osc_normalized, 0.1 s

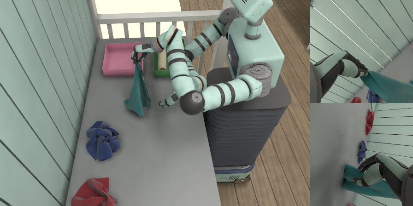R 437 118 126, 49 -51 -71, 71 70 -1, 24, tips 13 21 105, 17 58 105, 4 57 105. L 556 79 362, 34 0 -94, -94 0 -34, 0, tips 13 -33 106, 18 -40 105, 4 -41 106. Base. Camera 483 920 1067, 0 -65 -76, -100 2 -2

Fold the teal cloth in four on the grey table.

[0.005, 0.004, 0.003, 0.000, 0.000, 0.000, 0.42, 0.000, 0.000, 0.000, 0.000, 0.000, 0.000, 0.000, 0.000, 0.000, 0.000, 0.000, 0.000, 0.000, 0.000, 0.000, 0.99, 0.000, 0.000, 0.000, 0.000, 0.000, 0.000, 0.000, 0.000, 0.000, 0.000, 0.000, 0.000]
